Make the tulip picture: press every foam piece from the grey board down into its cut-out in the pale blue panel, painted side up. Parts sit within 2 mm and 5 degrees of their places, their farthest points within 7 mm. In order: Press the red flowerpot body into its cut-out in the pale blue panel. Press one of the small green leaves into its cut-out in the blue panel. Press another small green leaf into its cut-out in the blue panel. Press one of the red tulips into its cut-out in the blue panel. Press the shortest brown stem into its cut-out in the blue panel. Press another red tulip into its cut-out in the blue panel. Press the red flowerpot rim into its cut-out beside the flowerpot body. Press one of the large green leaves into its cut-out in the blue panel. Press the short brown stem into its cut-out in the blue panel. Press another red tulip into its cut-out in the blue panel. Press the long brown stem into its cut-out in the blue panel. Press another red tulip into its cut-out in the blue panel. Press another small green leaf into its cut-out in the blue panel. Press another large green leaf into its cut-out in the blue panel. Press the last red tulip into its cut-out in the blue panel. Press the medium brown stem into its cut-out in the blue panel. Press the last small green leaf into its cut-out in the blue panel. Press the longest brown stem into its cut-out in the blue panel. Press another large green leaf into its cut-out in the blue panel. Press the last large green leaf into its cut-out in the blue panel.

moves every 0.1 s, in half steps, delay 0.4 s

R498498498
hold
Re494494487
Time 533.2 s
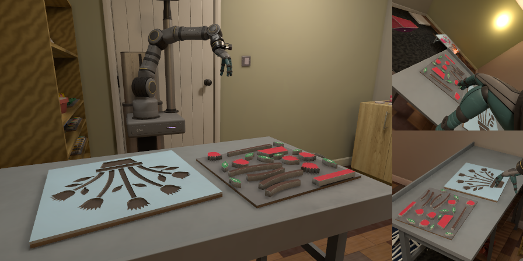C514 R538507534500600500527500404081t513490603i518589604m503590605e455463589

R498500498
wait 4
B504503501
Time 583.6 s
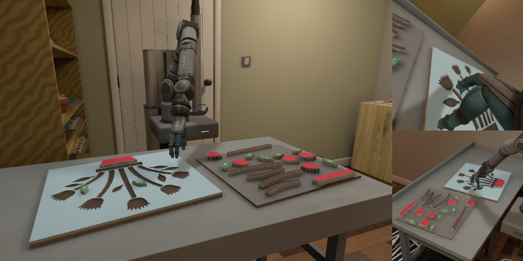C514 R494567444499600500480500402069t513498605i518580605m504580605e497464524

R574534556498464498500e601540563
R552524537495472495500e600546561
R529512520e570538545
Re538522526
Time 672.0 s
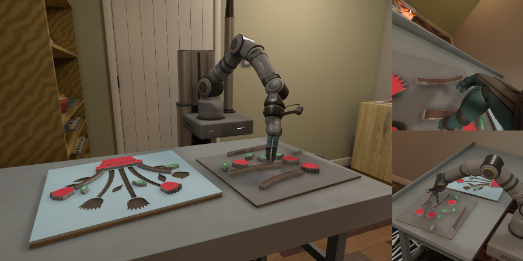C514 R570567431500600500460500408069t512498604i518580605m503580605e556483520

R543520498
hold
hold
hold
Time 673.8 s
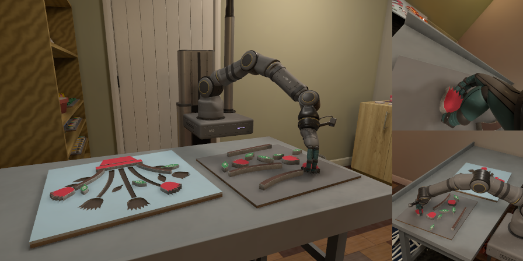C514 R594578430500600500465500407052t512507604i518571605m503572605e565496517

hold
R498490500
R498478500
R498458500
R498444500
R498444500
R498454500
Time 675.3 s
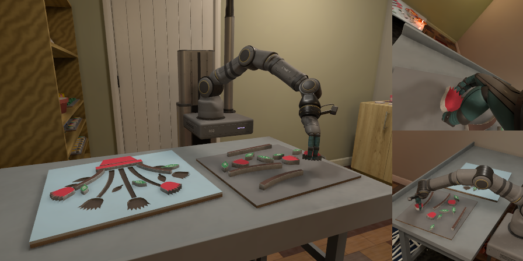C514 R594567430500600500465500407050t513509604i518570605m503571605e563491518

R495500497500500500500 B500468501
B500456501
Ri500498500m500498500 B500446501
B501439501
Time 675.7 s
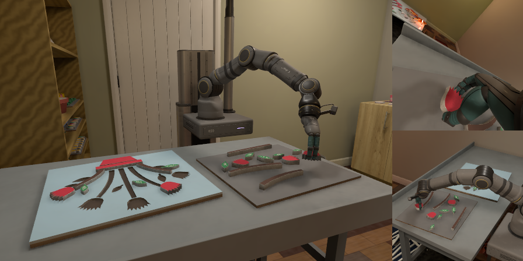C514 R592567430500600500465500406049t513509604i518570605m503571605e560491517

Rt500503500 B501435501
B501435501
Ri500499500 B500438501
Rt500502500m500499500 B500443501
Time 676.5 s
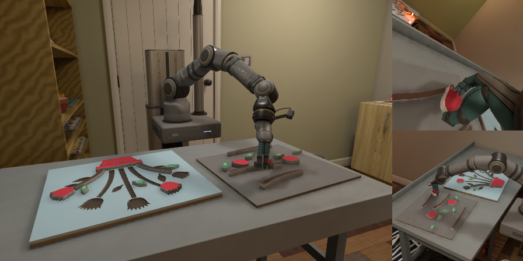C514 R547568414500600500465500406049t512509604i518570605m503571605e515492502

Ri500501500
hold
Ri500499500
Rt500502500
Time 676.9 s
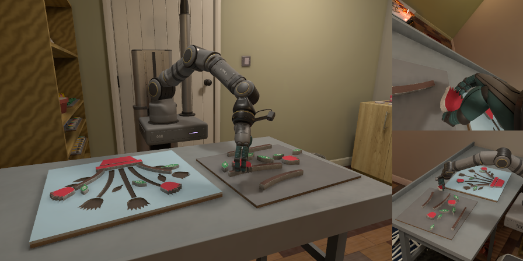C514 R535567410500600500465500406049t512509604i518570605m503571605e504492498

Rt500503500i500498500
hold
Rt500502500i500499500
hold
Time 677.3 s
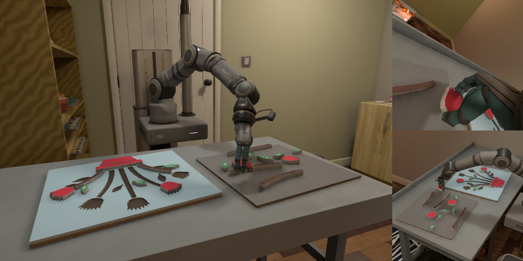C514 R536568410500600500465500406049t513509604i518570605m503571605e504492498

Rt500501500
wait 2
R483498494500498500500
R463498490
R429498479500494500500
R400498471500492500500
R373496463500490500500
R357496460500488500500
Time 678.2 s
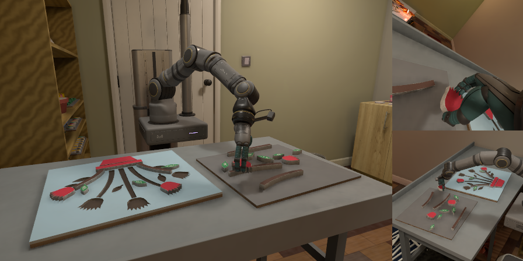C514 R535567410500600500466500406049t513509604i518570605m503571605e504491498

R349494458500488500500
R345496458500488500500i499500500
R346496456500488500500
R346496456500488500500
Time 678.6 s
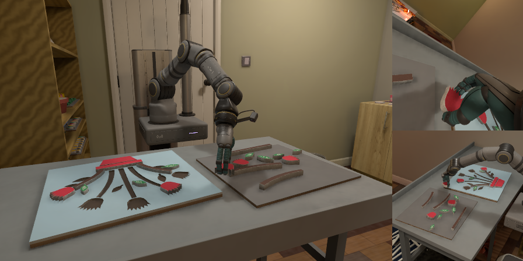C514 R518567405500600500471500404049t513509604i518570605m503571605e496485496

R346496456500488500500i501500500
R346494456500486500500
R346494456500488500500
R346496456500488500500
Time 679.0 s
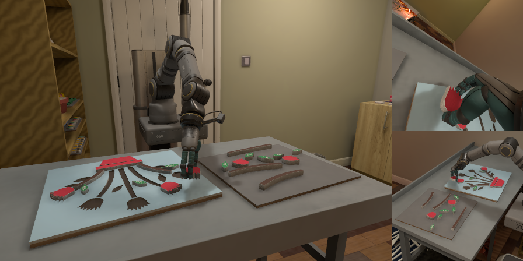C514 R494567398500600500477500403049t513509604i517570605m503571605e484482492

R347498458500488500500
R347500458500486500500
R355512460500488500500
R367526462498488500500
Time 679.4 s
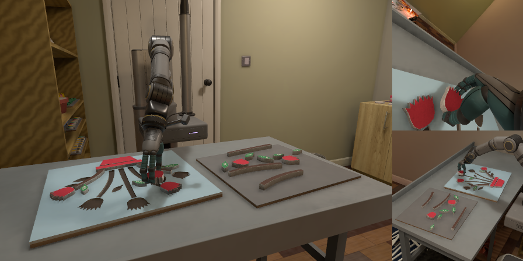C514 R470566391500600500484500401049t513509604i518570605m503571605e467483487

R399538473
R434542482498494500500
R467532491
hold
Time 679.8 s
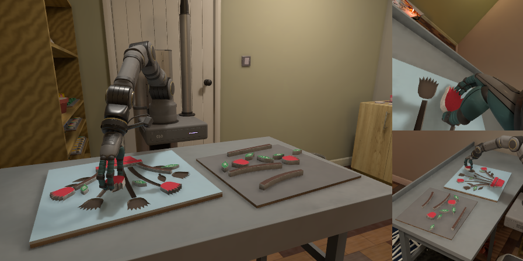C514 R448568385500600501490501400049t513509604i518570605m503571605e451491483

hold
hold
hold
hold
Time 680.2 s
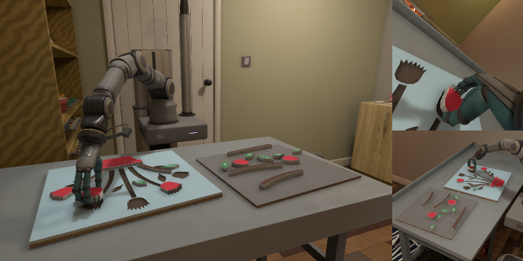C514 R439573382500600500493500400049t513509604i518570605m503571605e445497481

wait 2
R498504500
R498508500
R498514500
R500516502
R500516502
R500514500
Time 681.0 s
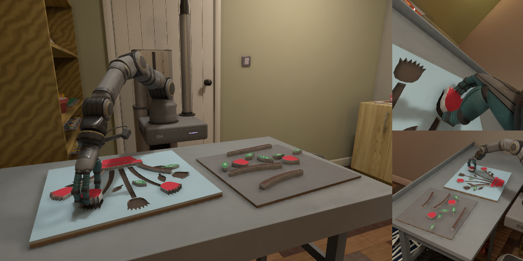C514 R439574382500600500493500400049t513509604i518570605m503571605e445498481

hold
hold
hold
hold
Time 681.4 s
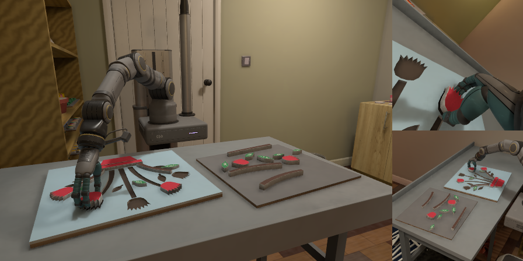C514 R439576382500600500493500400049t513509604i518570605m503571605e445499481

hold
hold
Rt500501500
hold
Rt500499500i500501500m500501500
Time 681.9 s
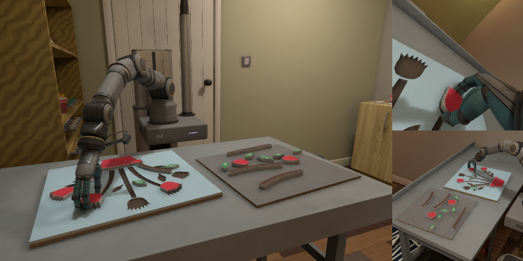C514 R439577382500600500493500400049t513509604i518570605m503571605e445499480

R500500498t500498500i500502500m500502500
Rt500497500i500503500m500503500
Rt500497500i500503500m500503500
Rt500497500i500503500
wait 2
R500498500
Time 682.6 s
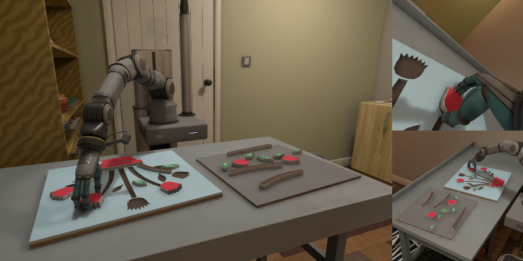C514 R439577382500600500493500400053t512507604i518572605m503573605e445499480

R500496500
R500490500
R500484502
R499478504
R500474508
R503478517
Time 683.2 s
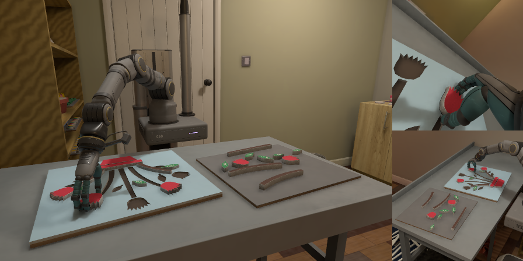C514 R439577382500600500493500400057t512505604i518575605m503574605e445499480

R505486527
R504492538502500500500
R506496542
R504500540
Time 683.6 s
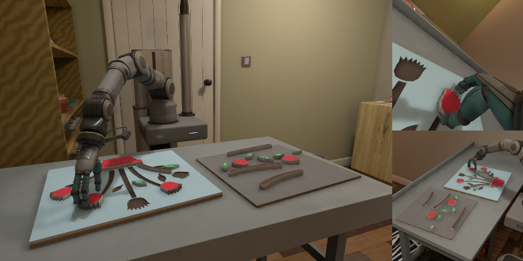C514 R439573383500600500493500400057t512505604i518575605m503574605e445496482

R503504533
R502510521
R502514511
R501518504
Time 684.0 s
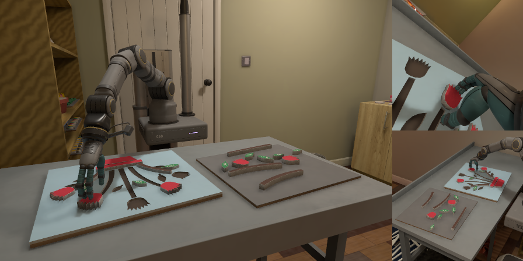C514 R440572389500600500493500400057t512505604i518575605m503574605e445490485

R502522502
R502524502
R500526502i499500500
R500524502m500501501
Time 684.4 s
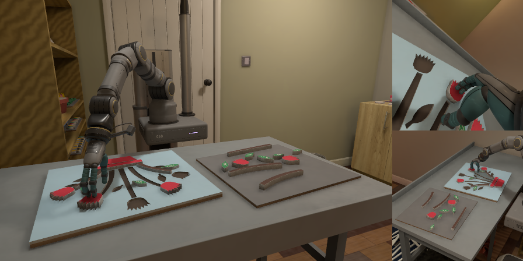C514 R440574391500600500493500400057t512505604i518575605m503574605e445489486

R500518502
R500508502
R500496500
R500482500
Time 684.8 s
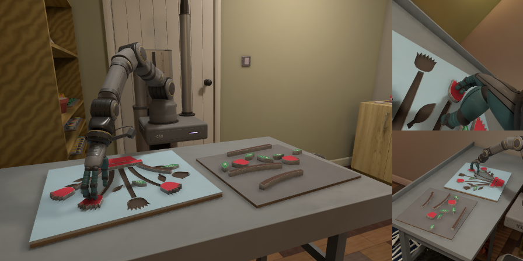C514 R440576392500600499493499400058t512504604i518575605m503574605e445489485

R500470498
R500462498
R500464500
R500474500
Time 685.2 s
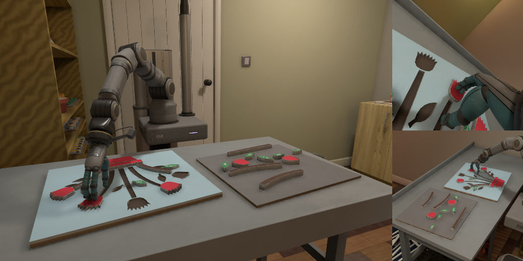C514 R440575392500600500493500400058t512504604i517575605m503575605e445489486

hold
hold
hold
hold
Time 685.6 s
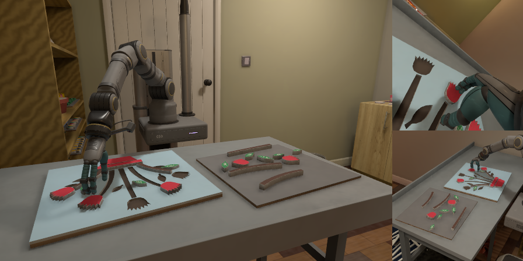C514 R440570392500600500493500400058t512504604i517575605m503575606e445487487

R513498505t500503500i500498500m500497500
R531498510500498500500t500509500i500492500m500492500
R561498523500494500500t500512500i500488500m500488499
R587496532500492500500t500511500i500488500m500488499
R610496541500490500500t500502500i500499500m500499500
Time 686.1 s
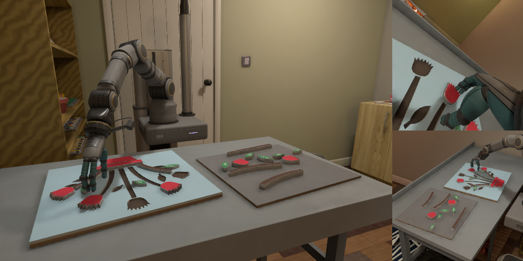C514 R440569392500600500493500400058t512504604i517575605m503575606e446486487

R625496546500488500500t500502500i501500500m500499500
R633496548500486500500t500502500i500497500m500497500
R637496551500486500500t500501500i500496500m500498500
R638494551500486500500t500502500i500496500m500498500
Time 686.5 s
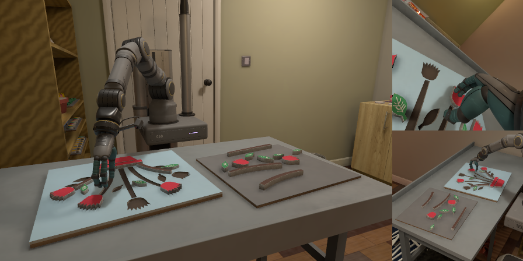C514 R450569395500600500496500400034t513516604i517563605m503563605e451482489

R638494551500488500500t500501500i500499500
R638494551500488500500t500503500i500498500m500499500
R638496551500486500500t500501500i500500499m500499500
R638496551500486498500t500501500i500501500m500499500
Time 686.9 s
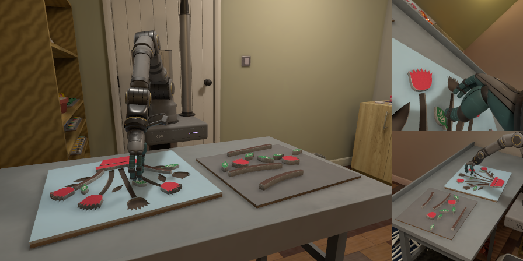C514 R470569403500600500503500400032t513517605i518561606m503562605e463476493

R638496551500486498500i500501500e565492530
R637496551502488500500e563496531
R637494551502488500500e563500531
R638494551500486500500
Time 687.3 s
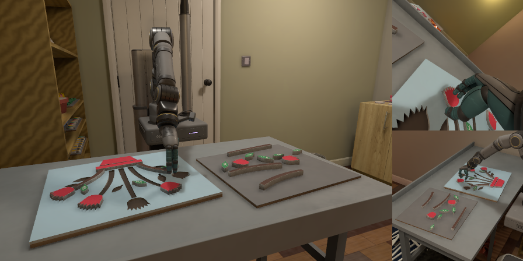C514 R492568411499600500510500400029t513518605i518559605m503561605e476473498

R638496551500486500500
R638502551500486500500
R635508550500486500500
R629518547500488498500
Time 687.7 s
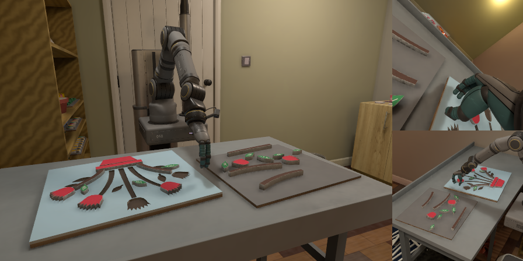C514 R513567418500600500517500401029t513519605i518560605m504560605e486473503

R615526544500488498500
R591530535
R565526524500492500500
R536518514
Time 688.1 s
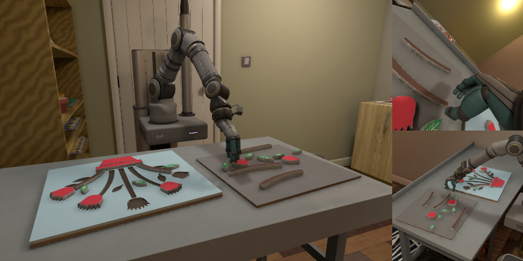C514 R535568426499600500524500403029t513519605i518560605m504560605e496476507

hold
hold
hold
hold
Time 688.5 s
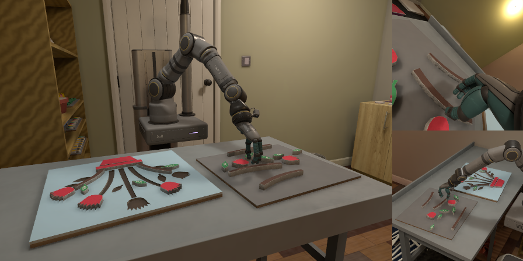C514 R549572432500600500529500404029t513519605i518560605m504560605e502480508

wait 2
R500508500t500506500i500495500m500495500
R500516500t500511500i500489500m500489500
R500524500t500503500i500498500m500499500
R498526500498502500500t500501500i500499500m500499500
R498522500t500503500i500496500m500496500
